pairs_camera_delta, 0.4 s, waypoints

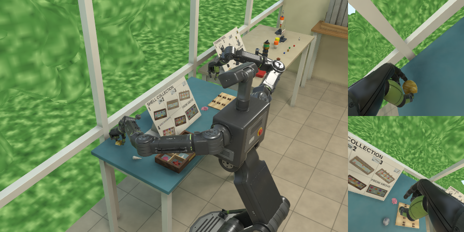R 246 -246 2208, 0 82 57, -66 -43 62, 13, tips 14 27 125, 15 66 126, 6 44 74, -10 40 66, -22 39 60. L -325 151 2091, 0 82 57, 79 36 -50, 22, tips 15 -21 124, 15 -72 125, 6 -44 66, -10 -41 59, -22 -41 53. Base. Camera 1398, 0 -82 -57

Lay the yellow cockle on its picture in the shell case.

R: position x=+0 y=+0 z=+0 grip=-1 thumb thumb_x=+0 thumb_y=+0 thumb_z=+0 index index_x=+0 index_y=+0 index_z=+0 middle middle_x=+0 middle_y=+0 middle_z=+0 ring ring_x=+0 ring_y=+0 ring_z=+0 little little_x=+0 little_y=+0 little_z=+0 | L: position x=+98 y=-2 z=-32 rotation rx=+0.1 ry=-5.8 rz=-4.7 grip=-15 thumb thumb_x=+0 thumb_y=-6 thumb_z=-1 index index_x=+1 index_y=+6 index_z=-1 middle middle_x=+0 middle_y=+1 middle_z=+2 ring ring_x=+0 ring_y=+0 ring_z=+2 little little_x=+0 little_y=+0 little_z=+1 | base forward=+0 left=+0 turn_left=+0.0
